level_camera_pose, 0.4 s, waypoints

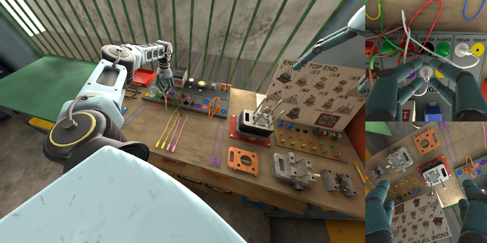R 354 172 271, 0 100 0, -74 0 68, 112, tips 19 -66 131, 19 66 131, -19 66 131, -19 -66 131. L -111 504 620, -8 99 -13, -96 -4 29, 10, tips 19 13 131, 19 -13 131, -19 -13 131, -19 13 131. Base. Head 43 54. Camera 1398, 0 81 59, 100 0 0
R589543318500600500426500568112t500500500i500500500m500500500r500500500 L472626405492599487404496529010t500500500i500500500m500500500r500500500 B500500500 E500500

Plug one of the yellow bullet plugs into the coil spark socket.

L472614394492597476404499528010r500499500
